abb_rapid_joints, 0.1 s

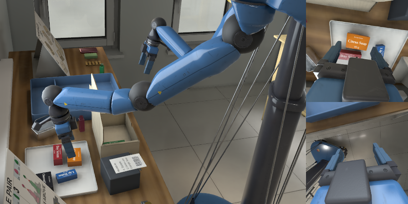R joints 29 15 101 13 -107 -54, 504 -398 141, 23 13 -97, 50 -87 0, 94. L joints 3 41 46 5 -98 -155, 618 221 70, -19 -9 -98, -46 89 0, 93. Torso joints 680. Base. Camera 109 1205 925, 18 -84 -51, -97 -24 7
T_ROB_R: MoveAbsJ [29.4,14.6,101.1,13.5,-107.4,-54.3], vmax, fine, tool0;
T_ROB_R: g_MoveTo 94.0;
T_ROB_L: MoveAbsJ [2.6,40.9,45.6,4.9,-97.5,-155.2], vmax, fine, tool0;
T_ROB_L: g_MoveTo 92.7;
Set_torso [680.4];
Set_base [0.0,0.0,0.0];

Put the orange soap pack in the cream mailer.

T_ROB_L: MoveAbsJ [2.6,40.9,40.6,5.1,-92.6,-155.9], vmax, fine, tool0;
Set_base [0.0,-0.1,0.0];
